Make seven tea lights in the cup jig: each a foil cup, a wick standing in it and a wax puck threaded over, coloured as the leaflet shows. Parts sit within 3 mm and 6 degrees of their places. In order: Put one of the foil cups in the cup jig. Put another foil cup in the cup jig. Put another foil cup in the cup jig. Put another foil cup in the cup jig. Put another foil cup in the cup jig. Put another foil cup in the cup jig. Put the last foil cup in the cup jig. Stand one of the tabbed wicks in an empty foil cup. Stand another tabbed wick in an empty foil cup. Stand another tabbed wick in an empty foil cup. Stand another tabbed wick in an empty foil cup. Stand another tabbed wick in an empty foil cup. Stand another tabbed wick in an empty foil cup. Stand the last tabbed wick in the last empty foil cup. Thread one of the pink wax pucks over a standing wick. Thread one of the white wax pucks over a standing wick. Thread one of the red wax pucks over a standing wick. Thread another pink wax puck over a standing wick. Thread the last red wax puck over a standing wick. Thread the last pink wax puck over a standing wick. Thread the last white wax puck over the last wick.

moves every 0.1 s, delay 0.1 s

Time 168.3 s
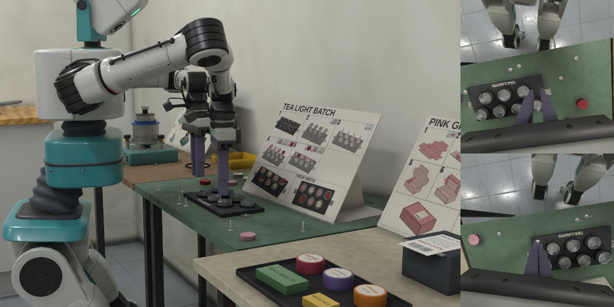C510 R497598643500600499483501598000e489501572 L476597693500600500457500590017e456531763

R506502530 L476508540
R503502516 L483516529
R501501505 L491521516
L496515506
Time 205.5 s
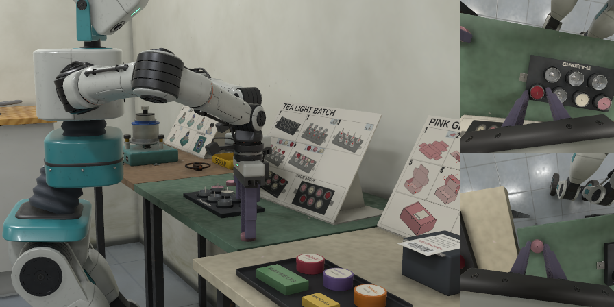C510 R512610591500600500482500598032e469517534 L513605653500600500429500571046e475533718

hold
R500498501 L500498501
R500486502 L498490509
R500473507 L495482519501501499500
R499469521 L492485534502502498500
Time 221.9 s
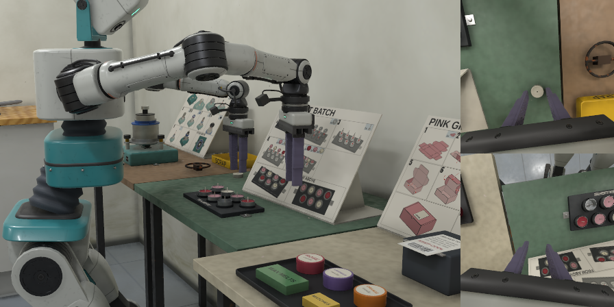C510 R540586620500600500482500598045e489508565 L507607757500600499450500587046e436530779

hold
L500505500
L500509500500500500484
Le502499499
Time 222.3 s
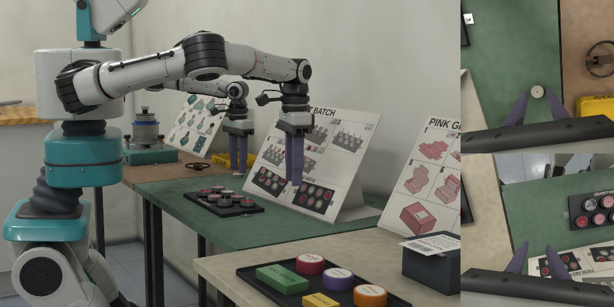C510 R540586620500600500482500598045e489508565 L507608757500600500450500587046e435530779

hold
R500500499 L500500500
hold
hold
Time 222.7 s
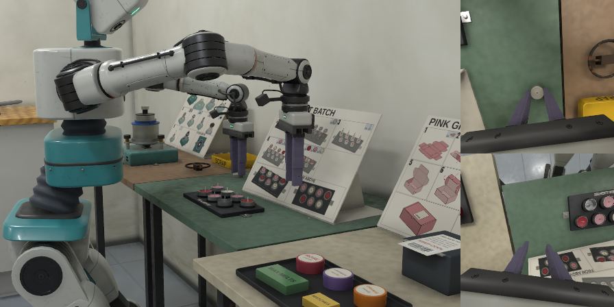C510 R540586620500600500482500598045e489508565 L507610757500600500450500587033e436530779

L500498499
L500486498
L500472493
L498469477
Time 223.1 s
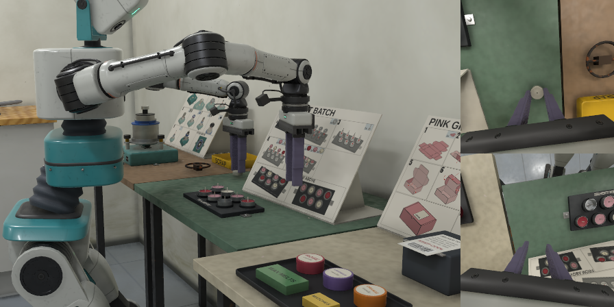C510 R540586620500600500482500598045e489508565 L507606757500600500450500587033e436529779

L496475461
L495485451
L495493447
L494497445e521496484
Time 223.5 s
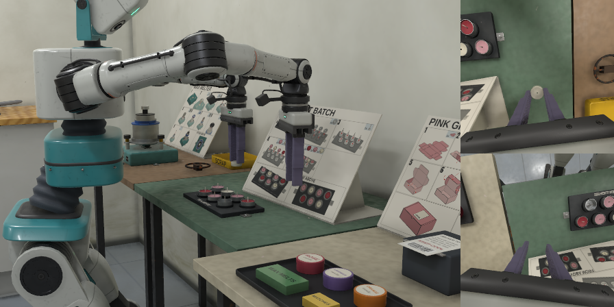C510 R540586620500600500482500598045e489508565 L505596739500600500450500587033e439526777

L494498446e524495481
L495497446
L494497445
L494498445
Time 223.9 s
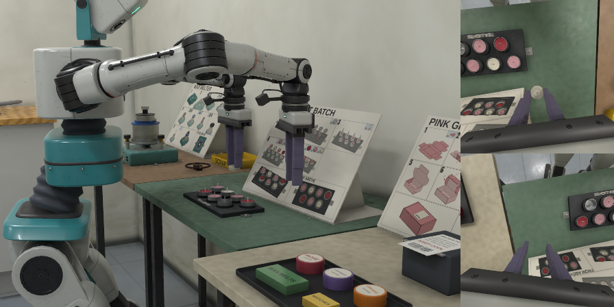C510 R540586620500600500482500598045e489508565 L504595715500600501450500586033e449524769

L495497445
L495497446
L494497446
L494497446e522494461
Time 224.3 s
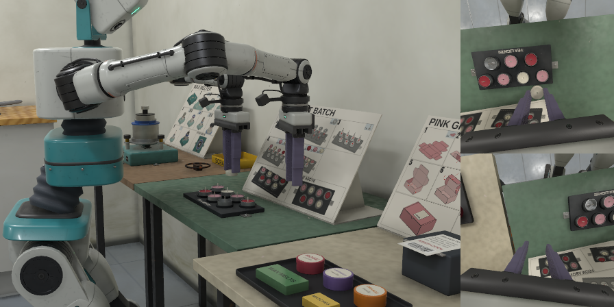C510 R540586620500600500482500598045e489508565 L502594691500600501450500586033e461524756

L495497445e520495459
L495497445
L494497447
L495499455
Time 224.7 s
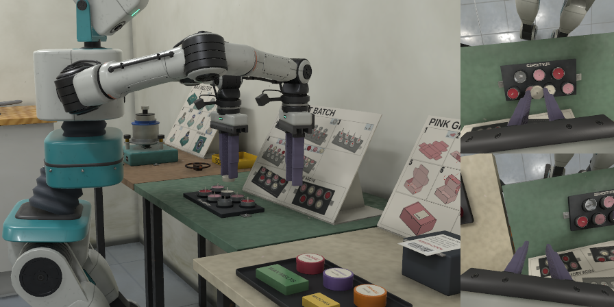C510 R540586620500600500482500598045e489509565 L500593666500600501450499586033e470523738

L497500466
L499501481
hold
L500500500
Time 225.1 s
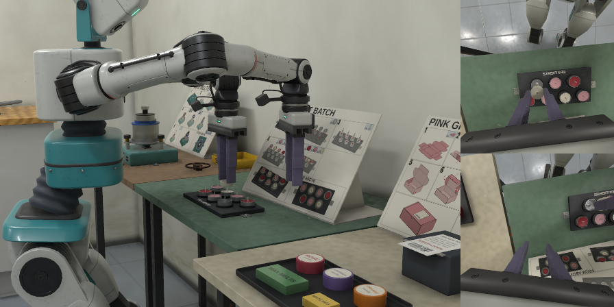C510 R540586620500600500482500598045e489509565 L499593654500600500450500586033e474523725

hold
L499501500
L498510499
L497518499
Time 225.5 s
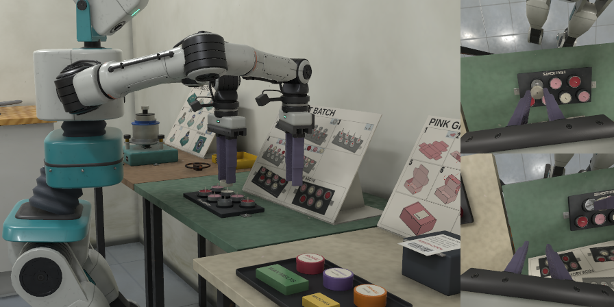C510 R540586620500600500482500598045e489509565 L498593654500600500450500587033e474523725

L497519498
L498515499
L500513500
L500511500
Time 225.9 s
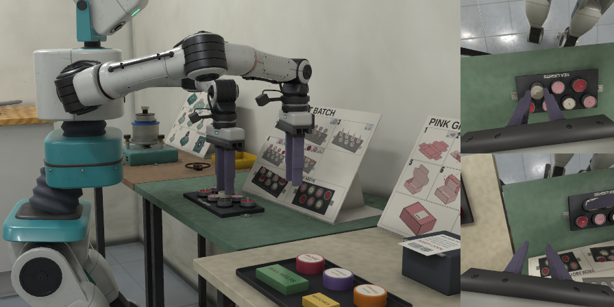C510 R540586620500600500482500598045e489509565 L497601654500600500450500587033e474527725

L500510500
L500509500500500500513
L500506500
hold
